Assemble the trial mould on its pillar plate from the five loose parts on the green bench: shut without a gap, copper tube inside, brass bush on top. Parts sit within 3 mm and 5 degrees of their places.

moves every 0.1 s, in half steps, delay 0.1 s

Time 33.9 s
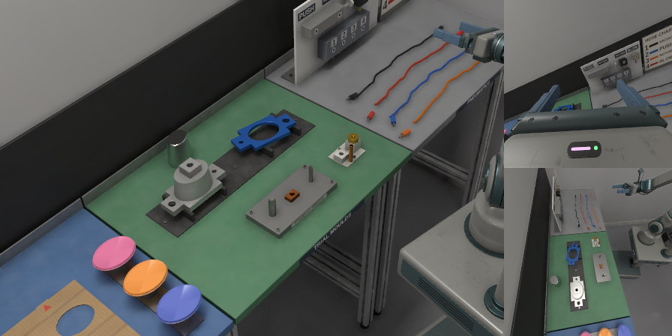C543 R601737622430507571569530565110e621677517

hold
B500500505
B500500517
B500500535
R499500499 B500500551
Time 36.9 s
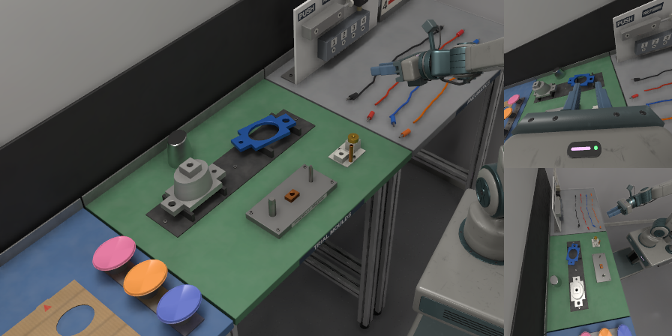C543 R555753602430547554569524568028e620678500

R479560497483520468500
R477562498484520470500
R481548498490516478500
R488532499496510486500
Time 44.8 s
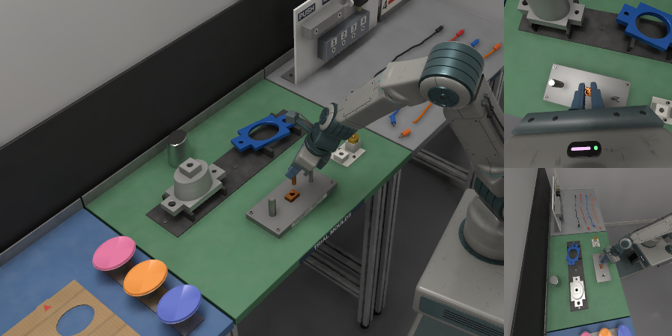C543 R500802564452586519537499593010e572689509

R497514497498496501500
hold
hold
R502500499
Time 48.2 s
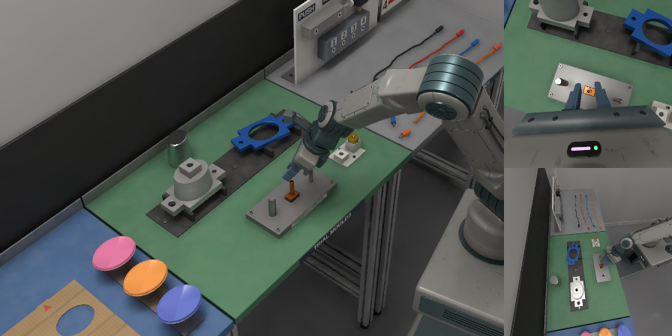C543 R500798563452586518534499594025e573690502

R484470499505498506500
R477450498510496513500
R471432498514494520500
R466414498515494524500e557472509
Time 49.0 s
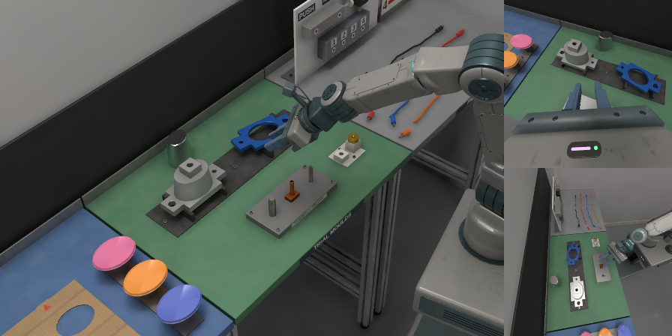C543 R489765562429564528530491595025e594680507

R493402514507504521500e577478561
R500420520505506515500e571484573
R506442523501506511500e561492584
R510470526496506502500e549500592
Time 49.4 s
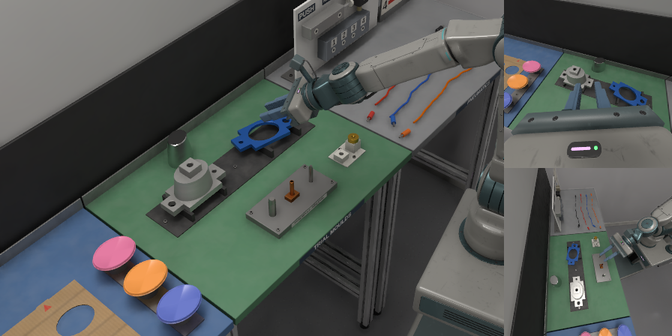C543 R489748566423555533535492594025e610677522

R510498522493504494500e530508594
R508522518490504489500e517514594
R510540513488502484500e504520591
R509556505486498480500e493524585
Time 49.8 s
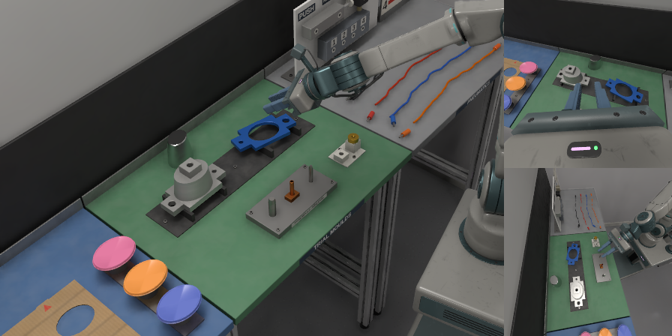C543 R492753570430564530536496593025e614680543

R507562497487496477500e485524577
R507564490488494479500e480524567
R507558486489494481500e479524554
R508550485492494482500e480522542
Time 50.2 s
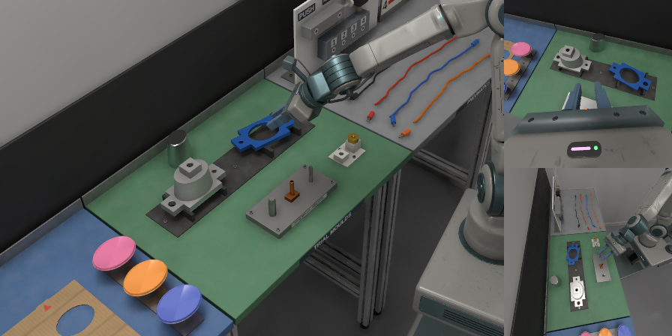C543 R493764568438575522533499595025e610685557

R506536489493496485500e483516530
R503520492496498491500e491510518
R501508497
hold
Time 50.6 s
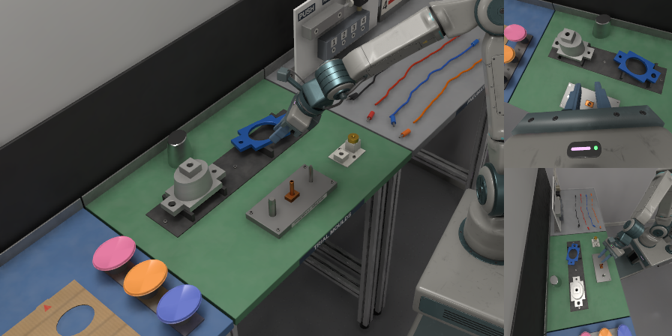C543 R494770566444580519530499595025e608687561

hold
R490504507
R474510516501500502540
R450518530501498502540
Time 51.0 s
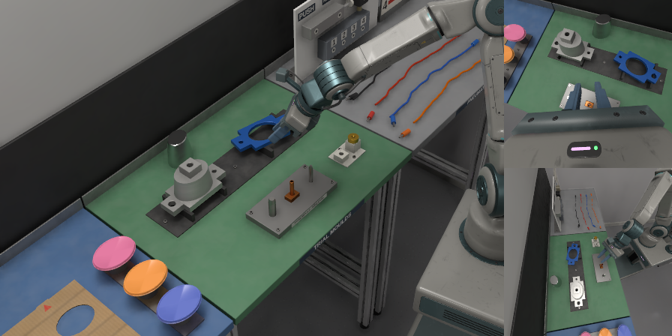C543 R490771569443580519530499595055e605688563

R430522544502498504540
R417524554502498504540
R410524557502498504530
R408522558503498505500
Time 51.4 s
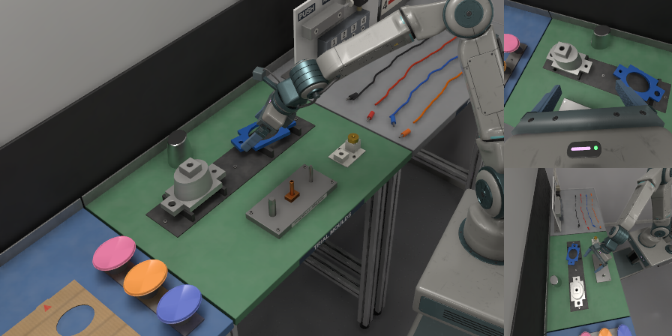C543 R474775578441579518529499596110e592699574

R406522559
R407520561503500505500
R407522561501500506500
R407522561501498506500
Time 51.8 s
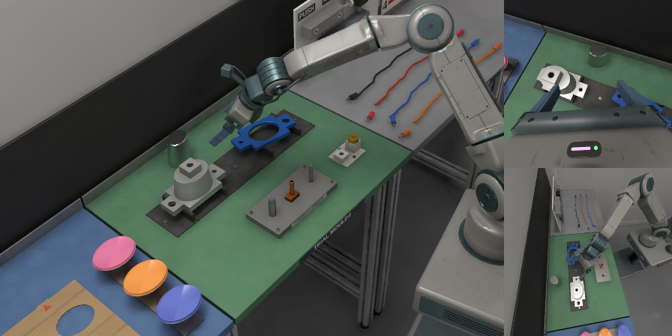C543 R455780591439577519528499596110e576714582

R406524559503498505500
R408530558503498505500
R412536556503498505500
R425548552503500505500
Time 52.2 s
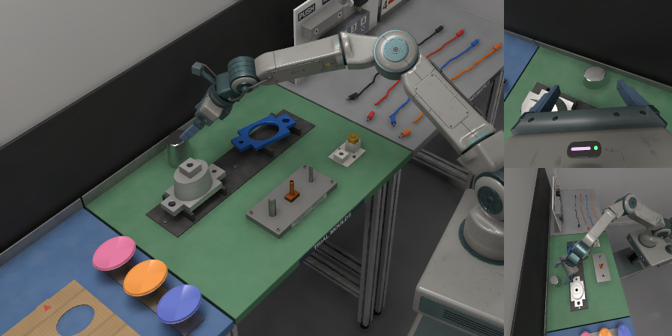C543 R435787602437575518526499596110e560734584

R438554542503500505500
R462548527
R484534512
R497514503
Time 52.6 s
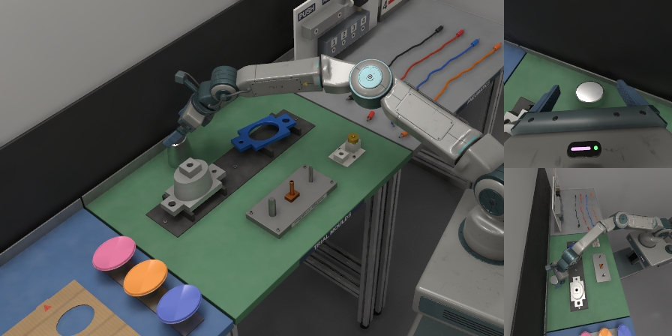C543 R426798608435574518526499597110e551747582

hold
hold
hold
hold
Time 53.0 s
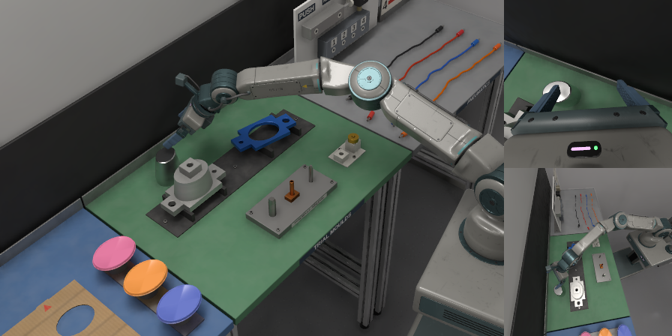C543 R426798608435573518526499596110e551747582

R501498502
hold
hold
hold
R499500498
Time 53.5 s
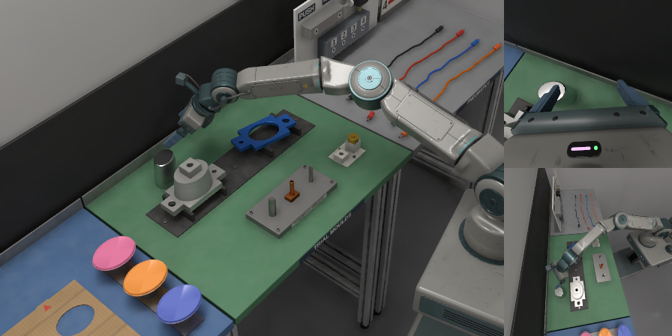C543 R426798608435573519526499596110e551747582

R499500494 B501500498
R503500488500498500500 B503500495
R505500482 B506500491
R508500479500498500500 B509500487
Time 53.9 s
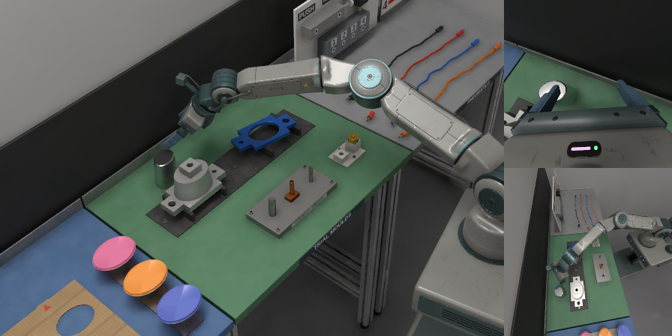C543 R427798610435573519527499596110e552746584

R507500468500496500500 B511500484
R506500457500496500500 B513500482
R507498447500496500500 B514500480
R503500437500494500500 B515500478
